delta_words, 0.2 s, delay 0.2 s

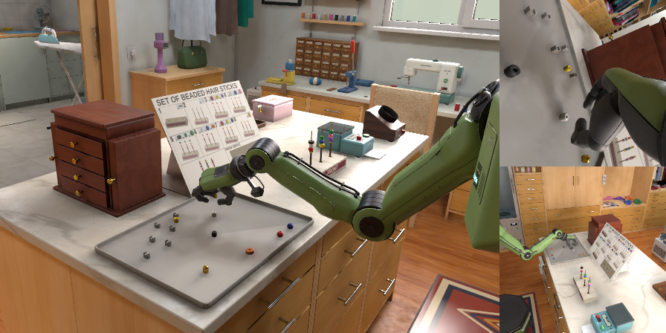R -75 513 1056, -8 87 48, -99 -10 2, 10, tips 18 29 106, 17 65 108, 6 43 74, -10 40 66. Base. Camera 551, 1 36 93, 100 -4 0

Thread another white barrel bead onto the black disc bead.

R right 3 down 4 near 2 tipnear 13 cw 13 tipleft 1 open 1t500500501i500500500m500500500r500500500 B500500500
